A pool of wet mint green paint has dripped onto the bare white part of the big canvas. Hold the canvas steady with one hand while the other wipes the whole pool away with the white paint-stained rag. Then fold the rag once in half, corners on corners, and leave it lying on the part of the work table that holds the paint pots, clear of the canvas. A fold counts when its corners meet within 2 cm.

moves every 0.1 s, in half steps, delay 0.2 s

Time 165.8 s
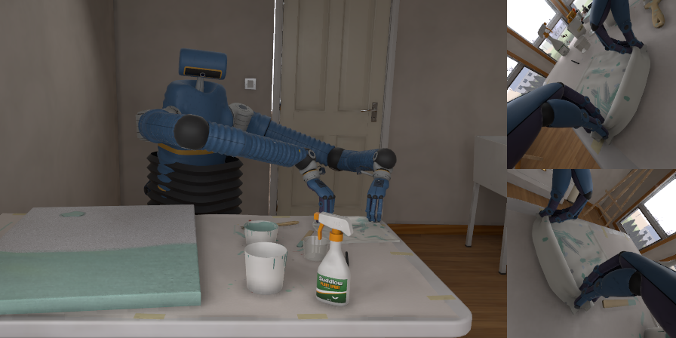C512 R567640674499600500560501420005t514519645i521539641m506539641r490542638e450554628 L613640680500600500539500592004t514480645i522461641m506461641r490459638e602608818

R496446479t501513500 L505444478t501486500
R497468485 L503468486
R497486493 Li498507496
hold
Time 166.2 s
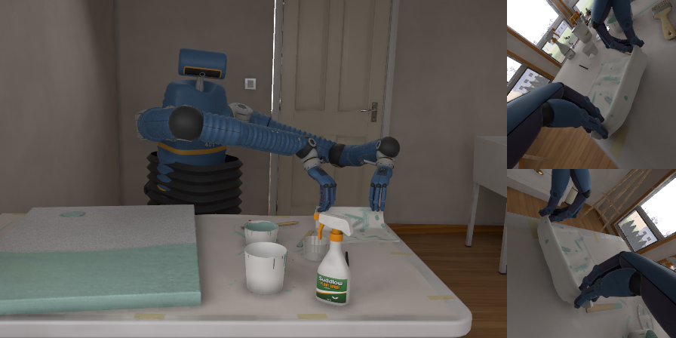C512 R566627669500600500560500420004t515520645i522539641m505539641r490542638e447547627 L615627675500600500539501592004t514479645i522460642m506460642r490459638e603603812

L498496502
hold
hold
hold
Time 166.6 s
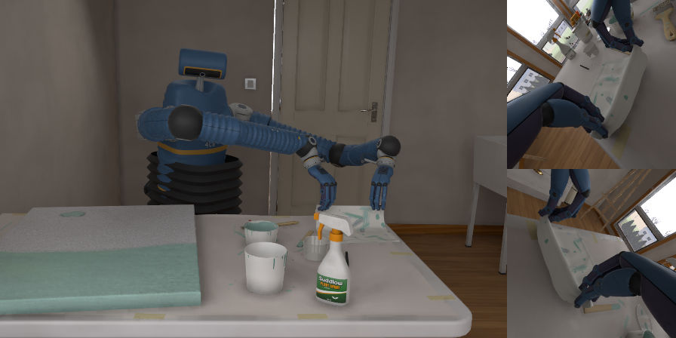C512 R567626669500600500560500420004t515520645i523539641m505539641r490542638e446547627 L615627675500600500539501592004t515479645i523460642m506460642r490459638e603602812

R498496500 L498494500
R498486500e499528496 L498484500e494500489
R498474502e495540495 L498472500e489496485
R496462501e493534496 L498462500e483488484
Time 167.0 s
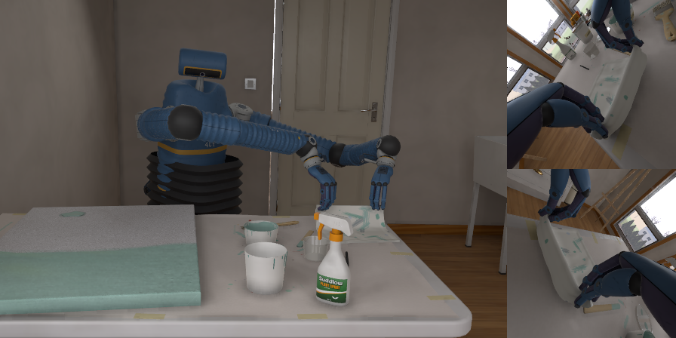C512 R567626669500600500560500420004t515520645i523539641m505539641r490542638e446547627 L615627675500600500539500592004t515479645i523460642m506460642r490459638e603602812

R496454501498500498500e494522501 L498454502e481478484
R496448501e493514505 L498448502e483470484
R498446502e495512505 L498442500e483468482
R498450500e496504507 L498450500500500498500e485468483
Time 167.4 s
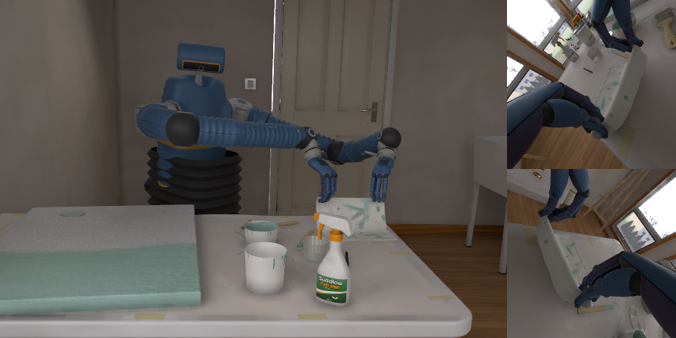C512 R567618669501600499560499420004t515520645i523539641m505539641r490542638e444552627 L615618675500600499539501592004t515479645i523460642m506460642r490459638e601599810

R498458500e496496507 L498456500e486466487
R498456500e498492508 L498456502e486464489
R496452499e498490508 L498452502e486462487
R496452499e498488508 L498452500e488460487
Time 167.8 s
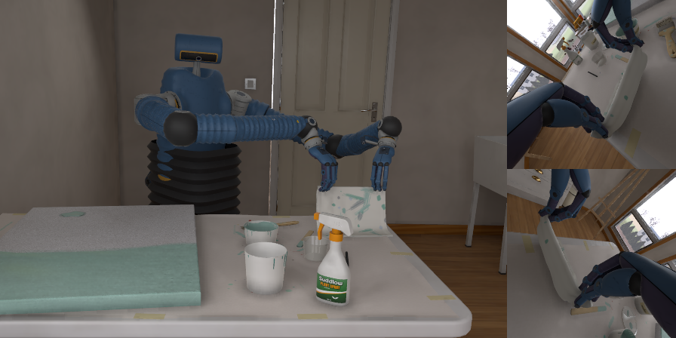C512 R567608669501600499560499420004t515520645i523539641m505539641r490542638e443551628 L615608675500600499539501592004t515479645i523460642m506460642r490459638e598591808

R498458502e498488508 L498458500e488464487
R498462502e500488508 L498460500e488466487
R498458502e500488508 L498456500e488464487
R496458499e498488508 L498456502e488462487
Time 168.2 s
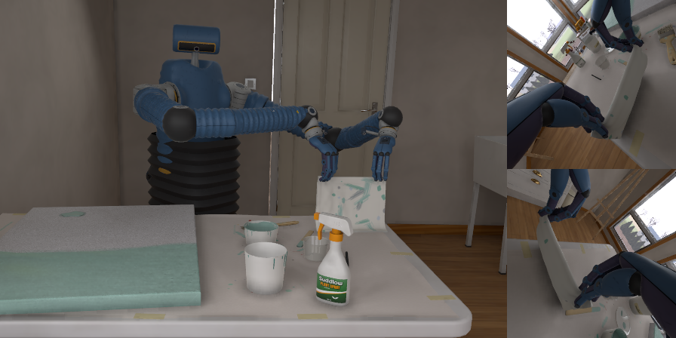C512 R567599669501600499560499420004t515520645i523539641m505539641r490542638e442548629 L615598675500600499539500592004t515479645i523460642m506460642r490459638e596583808

R496452499e500486508 L498452502e488460487
R496454501e500486508 L498456502e488460487
R498454502e502486511 L498454500e489460485
R498452500e502486511 L498454500e489460485
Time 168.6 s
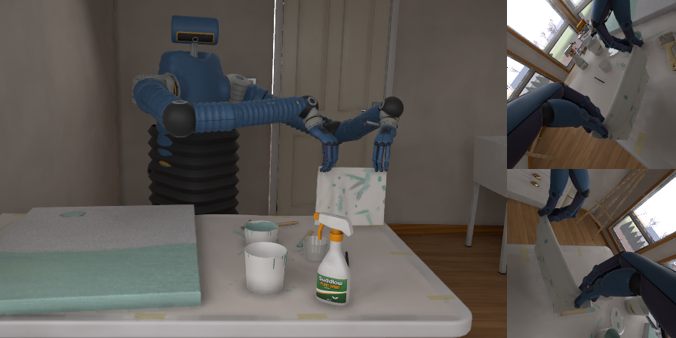C512 R567589668501600499560499420004t515520645i523539641m505539641r490542638e441544630 L615589675500600499539501592004t515479645i523460642m506460642r490459638e594575807

R496452499502500500500e502488511 L498450500e491458486
R496458501e500488510 L498456502e490462488
R496458501e502490511 L498456502e491462486
R496454499e503494513 L498456502502500500500e491462486
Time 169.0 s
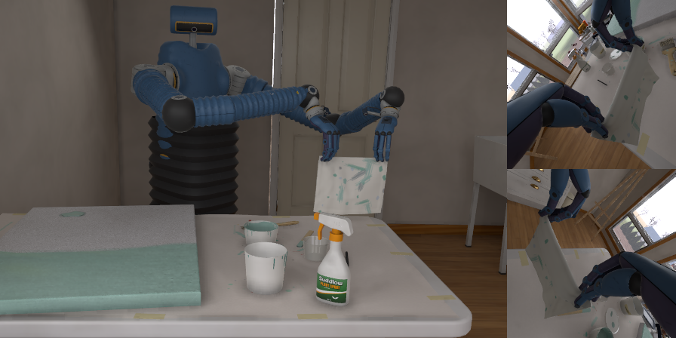C512 R567580669500600500560500420004t515520645i523539641m505539641r490542638e441540632 L615580675500600499539501592004t515479645i523460642m506460642r490459638e592567806

R496454499e503498513 L498456500e491464484
R498462502e505504515 L498460500e489470485
R498468502e505508517 L496466499e488474487
R496476499e503516517 L496474501e488480487
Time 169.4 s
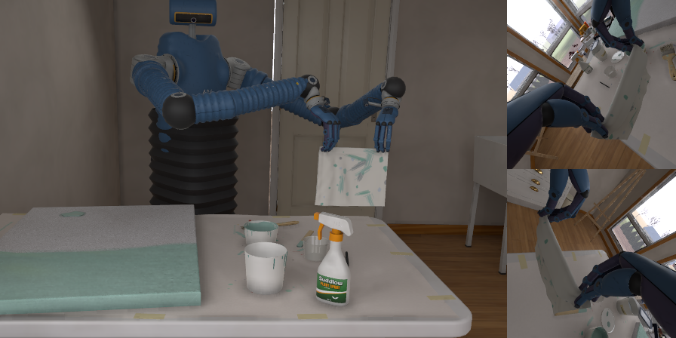C512 R567571669501600500560500420004t515520645i523539641m505539641r490542638e441538634 L615572675500600500539500592004t515479645i523460642m506460642r490459638e591559805

R496488501e505528517 L498486502e490494488
Re505528513
L498498500
hold
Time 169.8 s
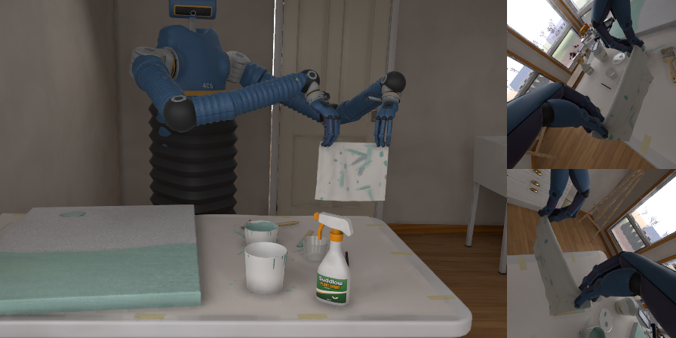C512 R567568669501600500560500420004t515520645i523539641m505539641r490542638e441541637 L615568675500600500539500592004t515479645i523460642m506460642r490459638e589555804

hold
R496492499
hold
hold
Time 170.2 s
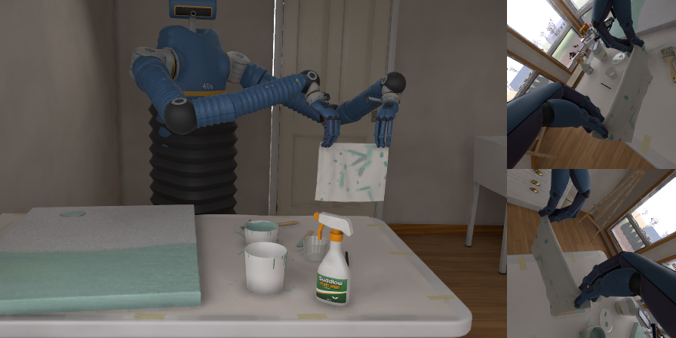C512 R567568669501600500560500420004t515520645i523539641m505539641r490542638e441543638 L615568675500600500539500592004t515479645i523460642m506460642r490459638e589555804

hold
hold
hold
hold
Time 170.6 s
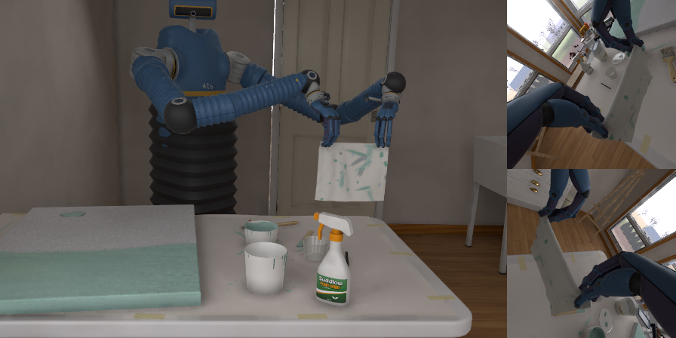C512 R567568669501600500560500420004t515520645i523539641m505539641r490542638e441542638 L615568675500600500539500592004t515479645i523460642m506460642r490459638e589555804

hold
hold
hold
hold
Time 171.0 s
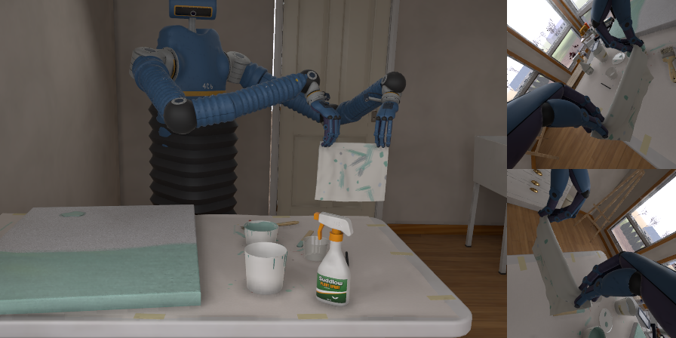C512 R567568669501600500560500420004t515520645i523539641m505539641r490542638e441542638 L615568675500600500539500592004t515479645i523460642m506460642r490459638e589555804

hold
hold
hold
hold
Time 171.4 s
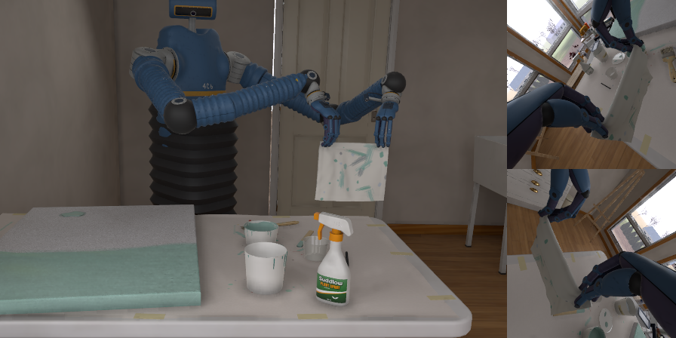C512 R567568669501600500560500420004t515520645i523539641m505539641r490542638e441542638 L615568675500600500539500592004t515479645i523460642m506460642r490459638e589555804

Re507528514
Re510562529
Re514580540
Re515580544
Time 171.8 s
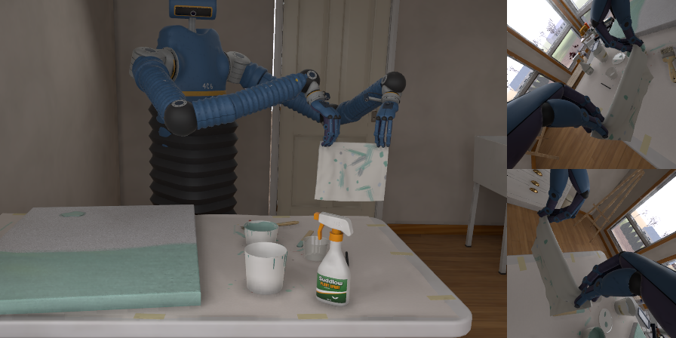C512 R567568669501600500560500420004t515520645i523539641m505539641r490542638e441544638 L615568675500600500539500592004t515479645i523460642m506460642r490459638e589555804

Re516578548
Re517576553
Re519574557
Re520568559
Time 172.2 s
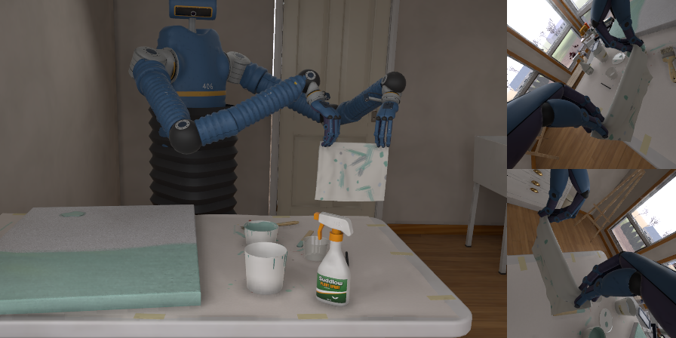C512 R567568669501600500560500420004t515520645i523539641m505539641r490542638e444561647 L615568675500600500539500592004t515479645i523460642m506460642r490459638e589555804

Re522564562
Re523562564
Re522554560
hold
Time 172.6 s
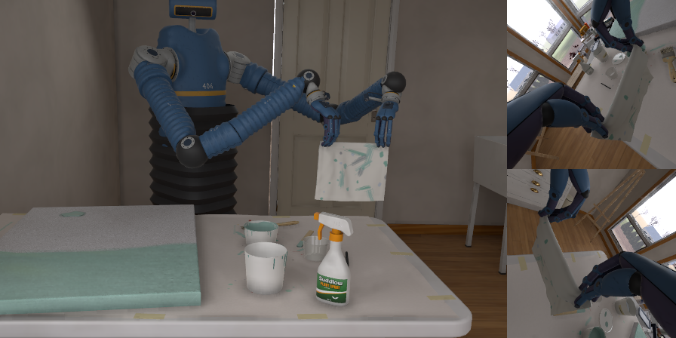C512 R567568669501600500560500420004t515520645i523539641m505539641r490542638e447575659 L615568675500600500539500592004t515479645i523460642m506460642r490459638e589555804

hold
hold
hold
hold
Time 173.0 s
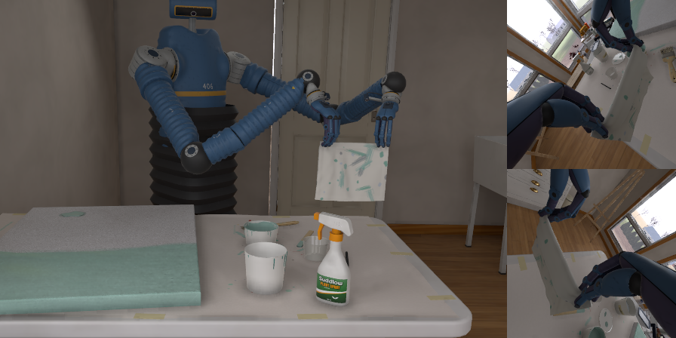C512 R567568669501600500560500420004t515520645i523539641m505539641r490542638e450582666 L615568675500600500539500592004t515479645i523460642m506460642r490459638e589555803

hold
hold
hold
hold
